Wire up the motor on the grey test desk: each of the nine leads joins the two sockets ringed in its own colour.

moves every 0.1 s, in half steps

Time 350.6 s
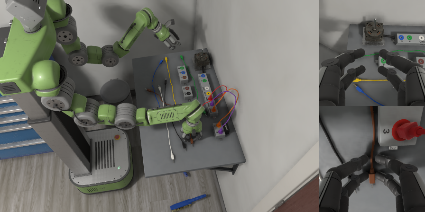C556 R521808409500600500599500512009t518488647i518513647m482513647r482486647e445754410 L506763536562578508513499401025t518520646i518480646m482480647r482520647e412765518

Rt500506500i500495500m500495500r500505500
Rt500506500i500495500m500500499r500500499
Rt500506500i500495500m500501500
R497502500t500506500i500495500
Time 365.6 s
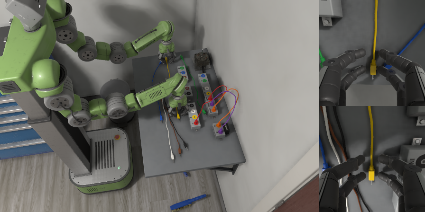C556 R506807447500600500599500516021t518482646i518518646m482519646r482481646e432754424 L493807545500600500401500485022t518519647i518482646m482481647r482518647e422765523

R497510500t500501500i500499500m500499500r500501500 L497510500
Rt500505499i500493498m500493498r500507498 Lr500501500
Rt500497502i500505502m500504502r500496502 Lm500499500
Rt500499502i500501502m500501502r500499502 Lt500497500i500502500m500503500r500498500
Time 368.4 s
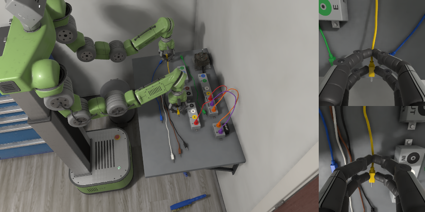C556 R505799448500600500599500516000t518496647i518507647m482511645r482489645e433750425 L493799544500600501401500485000t518506647i518494647m482489646r482511646e423762523

hold
hold
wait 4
R499498499
hold
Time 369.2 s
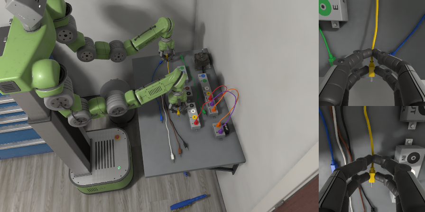C556 R505799448500600500599500516000t518496647i518507647m482511645r482489645e433750425 L493799544500600500401500485000t518506647i518494647m482489646r482511646e423762523

R497494500 L497494497
R496488504503504497500 L498484493499498499500
R497478509507510493500 L499470483494496495500
R498470511514518485500 L502448466486492489500
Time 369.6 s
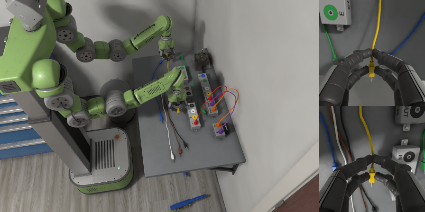C556 R506796450504600504599496510000t518496647i518507647m482511645r482489645e431750425 L494795541503600497401502483000t518506647i518494647m482489646r482511646e422760523

R497464509519524482500 L507434449478486485500
R502462504521526481500 L511432433475484482500
R508460500522526480500 L513442422474484484500
R514464494521526481500 L517452417474482484500
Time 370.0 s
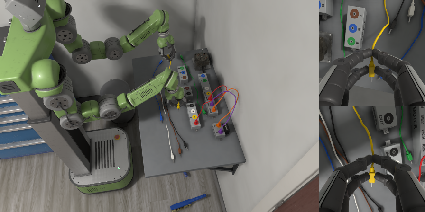C556 R507788451521596517598481489000t518496647i518507647m482511645r482489645e425752421 L497782526517597480405510470000t518506647i518494647m482489646r482511646e420755521

R517466488521528481500 L520458414473482482500
R519470485521526481500 L519464413474484481500
R518470484519526480500 L517466412474484481500
R519472480519526480500 L517468412473482482500
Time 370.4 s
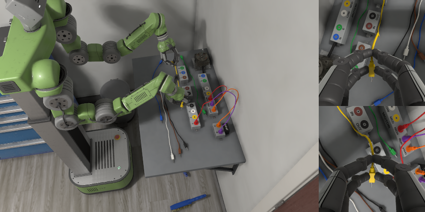C556 R512781448538589524590471466000t518496647i518507647m482511645r482489645e420756418 L502774506533588466412516455000t518506647i518494647m482489646r482511646e416757516

R519476480522526480500 L517470412473482482500
R519478477521526481500 L519472413474484481500
R520478475519526480500 L521472413474484481500
R523480475519528480500 L526472414474484481500
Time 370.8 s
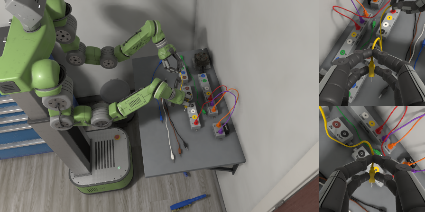C556 R518776443556578528576465445000t518496647i518507647m482511645r482489645e414760415 L508767487549575455421517441000t518506647i518494647m482489646r482511646e413762511

R522482477521528481500 L533474418474482481500
R520482475521526481500 L546476425472482480500
R519482474521526478500 L559482437472484480500
R520482475521526478500 L574488454474484481500
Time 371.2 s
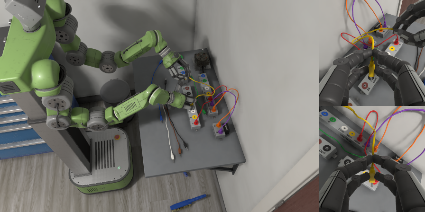C556 R523772438572564526558466426000t518496647i518507647m482511645r482489645e410764413 L519762471564558449431514429000t518506647i518494647m482489646r482511646e412765506

R520484475519526480500 L584494475474482481500
R520486475519528480500 L590502497474482481500
R520486475519528480500 L591514514475482480500
R519484477519526480500e490530499 L587528519475482480500e516488504
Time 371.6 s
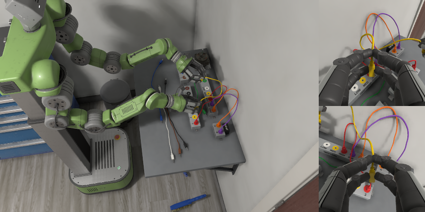C556 R529768432585549519536471411000t518496647i518507647m482511645r482489645e405768412 L540763470577538449442507419000t518506647i518495647m482489646r482511646e418766505

R519484477519526480500e492526500 L577548517475482480500e511494502
R519484477521526478500 L557570515475482482500
R518486475522526480500 L537580513481484485500
R519484474521528481500 L519574509490490490500
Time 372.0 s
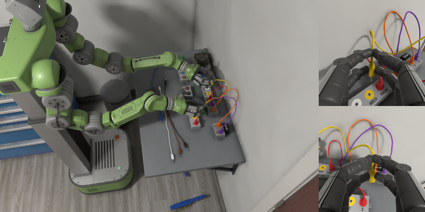C556 R534765426594534508514482403000t518496647i518507647m482511645r482489645e404772412 L552777473586521453452500412000t518506647i518495647m482489646r482511646e420767506

R518488478518526481500 L506560505
R514490485515520484500 L500538503
R507492490510512490500 L499520501
R503496494504506496500 L499508501
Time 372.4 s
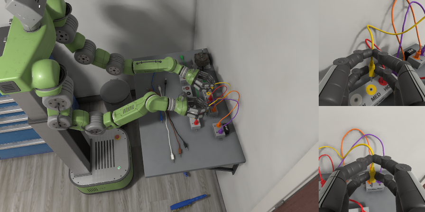C556 R537763423597524498500491400000t518496647i518507647m482511645r482489645e404774413 L552785473586520454453500412000t518506647i518495647m482489646r482511646e421769506

hold
R497498500
hold
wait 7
L493514502
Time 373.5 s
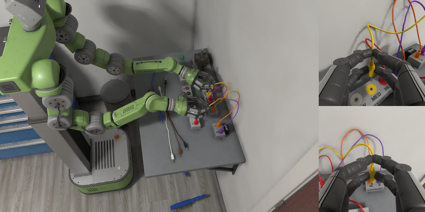C556 R537763422597524498500491400000t518496647i518507647m482511645r482489645e404774413 L552785473586520454453500412000t518506647i518495647m482489646r482511646e421769506

L490528502
L492528503
L496518502
L497514500
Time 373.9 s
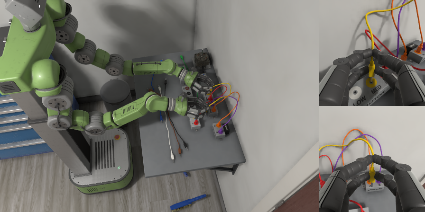C556 R537763422597524498500491400000t518496647i518507647m482511645r482489645e404774413 L551791474586521454453500412000t518506647i518495647m482489646r482511646e420771506

L497508500
L497506500
L496506502
L487504505
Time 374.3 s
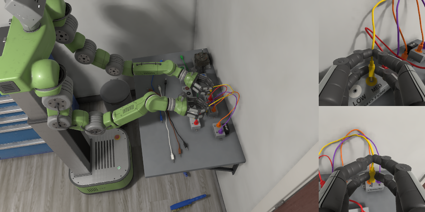C556 R537763422597524498500491400000t518496647i518507647m482511645r482489645e404774413 L551791474586520454453500412000t518506647i518495647m482489646r482511646e420771506

L480504509
L485504508
R497496500
hold
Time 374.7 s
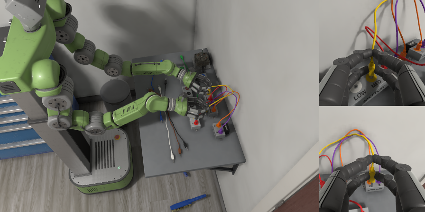C556 R537763422597524498500491400000t518496647i518507647m482511645r482489645e404774413 L549792475586520454453500412000t518506647i518495647m482489646r482511646e418773506

hold
hold
hold
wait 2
L494516503
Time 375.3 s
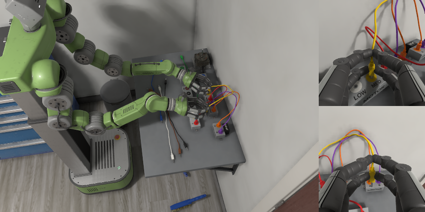C556 R537763422597524498500491400000t518496647i518507647m482511645r482489645e404774413 L549792475587519454453500412000t518506647i518495647m482489646r482511646e418773506

L494528503
L493536502
L493536502
L493538502
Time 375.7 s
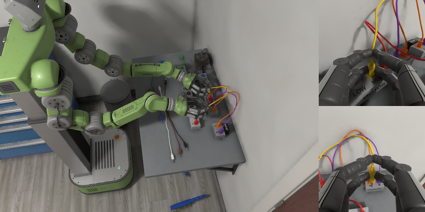C556 R536763422597524498500491400000t518496647i518507647m482511645r482489645e404774413 L549795475587518454453501412000t518506647i518495647m482489646r482511646e418773506

L494534503
hold
hold
hold
hold
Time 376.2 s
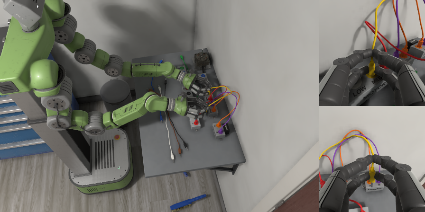C556 R536763422597524498500491400000t518496647i518507647m482511645r482489645e404774413 L549795475587518454453501412000t518506647i518495647m482489646r482511646e419773506

hold
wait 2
L493512502
L493496502
L496494502
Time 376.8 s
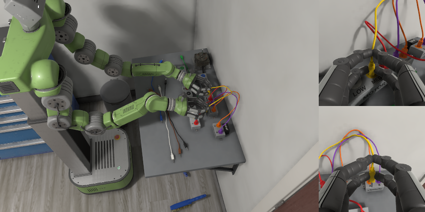C556 R537763422597524498500491400000t518496647i518507647m482511645r482489645e404774413 L549795475586520454453500412000t518506647i518495647m482489646r482511646e418773506

hold
hold
hold
hold
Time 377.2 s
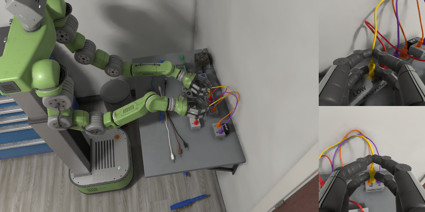C556 R537763422597524498500491400000t518496647i518507647m482511645r482489645e404774413 L549795475586520454453500412000t518506647i518495647m482489646r482511646e418773506

hold
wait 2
R490498510 Li500534477
R484500523 L494498503t500479488i500528482m500527485r500474486
R473510546 Lt500494494i500510492m500512494r500488494
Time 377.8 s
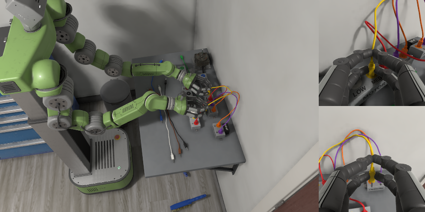C556 R536763424597524498500491400000t518496647i518507647m482511645r482489645e403774413 L549795475586520454453500412000t518506647i518495647m482489646r482511646e418773506

R465526563 Lt500509499i500492499m500497500r500503500
R471554557499502499500 Lt500513499i500487500m500493500r500507500
R480578539 L496498502t501513501i500486501m500493500r500508501
R492580520 L494494503t500507501
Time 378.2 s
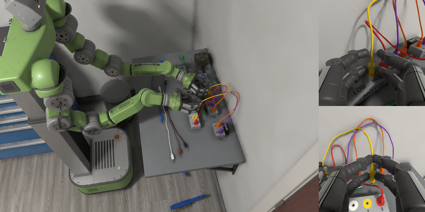C556 R530774436597524497499491400000t518496647i518507647m482511645r482489645e398778414 L548795475586520454453500412017t518517646i518484646m482483646r482517646e417773506

R500566506 L486488506t500501500i500497500m500498500r500502500
R501544501 L472474512t500499500
R499524501 L458464518500500503500t500501500i500499500m500499500r500501500
R496508502 L450454519502494510500
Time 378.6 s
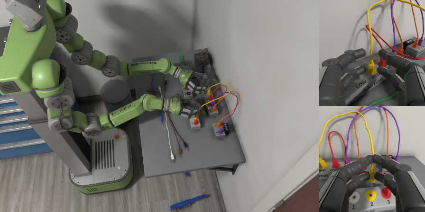C556 R530785437597524497499491400000t518496647i518507647m482511645r482489645e397780414 L543790478586521454453500412022t518519646i518481646m482481646r482519646e412775507

L448452514503486517500
L455454510504480523500
L459458508505476527500
L462460508505474530500
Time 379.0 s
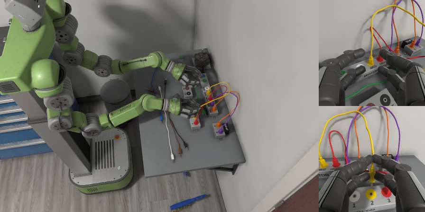C556 R530785437597524497499491400000t518496647i518507647m482511645r482489645e397780414 L533781481587536467466496406025t518520647i518480646m482480646r482520647e403773506

L463460507505474530500
L462460508505474530500
L462460508507474531500
L462460508507476531500
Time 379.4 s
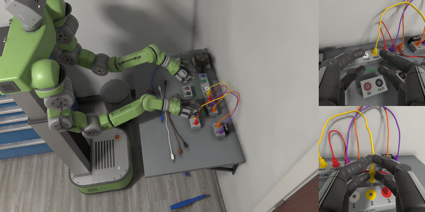C556 R530785437597524497499491400000t518496647i518507647m482511645r482489645e397780414 L525773484582556485486494401025t518520647i518480646m482480646r482520647e403766503

L463462507507476531500
R499500499 L462462505507474531500
L462462505505474530500
L468468505504478525500
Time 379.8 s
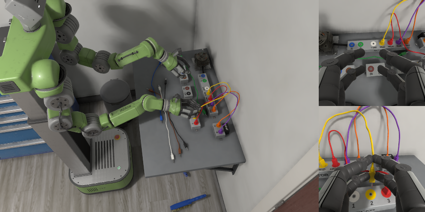C556 R530785436597524497499491400000t518496647i518507647m482511645r482489645e397780414 L517766486569572502506497400025t518520647i518480646m482480646r482520647e407757500

L475476504504484523500
L484486502
L494494500502498504500
hold
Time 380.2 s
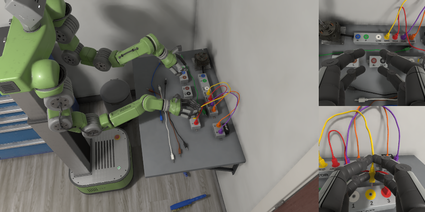C556 R530785436597524497499491400000t518496647i518507647m482511645r482489645e397780414 L513763487561579508513500401025t518520647i518480646m482480646r482520647e410752498

hold
hold
L497498500
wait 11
R493512502
R489524503
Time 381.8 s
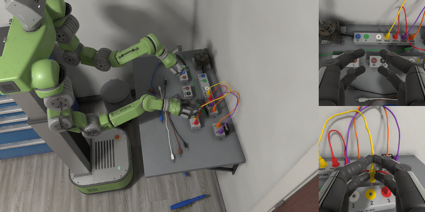C556 R530786437597524497499491400000t518496647i518507647m482511645r482489645e396780414 L513763487561579508513500401025t518520647i518480646m482480646r482520647e410752498

R490526505
R496518502
R497514500
R497510500
